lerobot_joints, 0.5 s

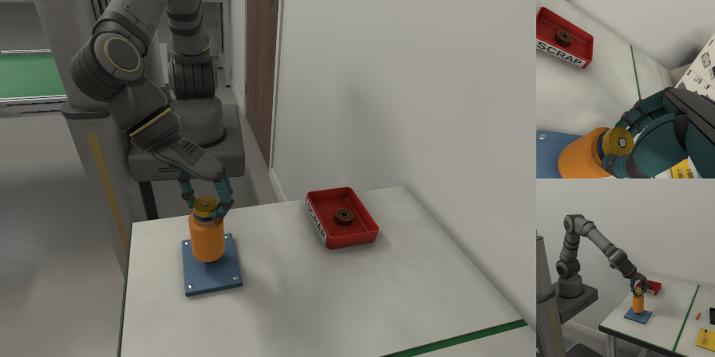R joints 86 14 -16 99 44 63 -92, 90 -427 136, 0 0 -100, 88 -47 -1, 27, tips 12 19 104, 19 58 105, 3 59 105. Torso joints 450. Camera 116 -794 467, 14 78 -61, 99 -14 4
{"j1.pos": 85.6, "j2.pos": 14.2, "j3.pos": -16.3, "j4.pos": 99.0, "j5.pos": 44.5, "j6.pos": 63.3, "j7.pos": -92.3, "grip.pos": 33, "thumb_x.pos": 11.6, "thumb_y.pos": 19.2, "thumb_z.pos": 104.3, "index_x.pos": 18.6, "index_y.pos": 58.2, "index_z.pos": 105.2, "middle_x.pos": 3.4, "middle_y.pos": 58.7, "middle_z.pos": 105.0, "t1.pos": 450.1}

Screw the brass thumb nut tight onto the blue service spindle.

{"j1.pos": 72.6, "j2.pos": -1.2, "j3.pos": -15.4, "j4.pos": 117.1, "j5.pos": 2.0, "j6.pos": 27.5, "j7.pos": -3.9, "grip.pos": 15, "thumb_x.pos": 14.1, "thumb_y.pos": 36.1, "thumb_z.pos": 100.3, "index_x.pos": 17.5, "index_y.pos": 47.9, "index_z.pos": 102.2, "middle_x.pos": 3.1, "middle_y.pos": 55.4, "middle_z.pos": 104.0, "t1.pos": 450.1}
